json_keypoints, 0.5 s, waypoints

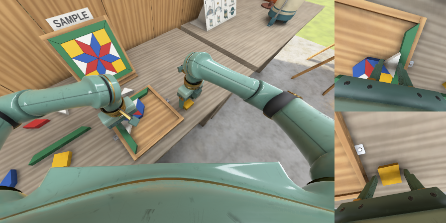R 446 -105 28, -1 1 -100, 65 -76 -1, 72. L 322 158 56, 0 0 -100, -63 77 0, 37. Base. Camera 139 -1 484, 48 -1 -88, -2 -100 0
{"right": {"points": [446.4, -106.4, 147.8, 415.5, -70.3, 28.3, 475.9, -140.1, 27.3]}, "left": {"points": [322.4, 157.6, 176.5, 304.2, 179.9, 56.5, 340.3, 135.9, 56.4]}, "base": [0.0, 0.0, 0.000]}

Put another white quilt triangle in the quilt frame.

{"right": {"points": [446.8, -106.0, 146.9, 416.2, -69.8, 27.4, 476.6, -139.6, 26.4]}, "left": {"points": [324.8, 161.2, 160.4, 309.7, 179.7, 40.5, 339.6, 143.3, 40.3]}}
